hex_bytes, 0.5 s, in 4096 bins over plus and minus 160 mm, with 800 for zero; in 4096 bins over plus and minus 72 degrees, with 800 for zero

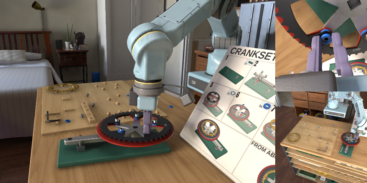R 25 244 512, -1 100 0, 15 0 99, 16. Base. Camera 1156, 0 29 96, 100 -1 0

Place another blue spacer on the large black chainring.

7FB7FE8247FB80C800914800800800
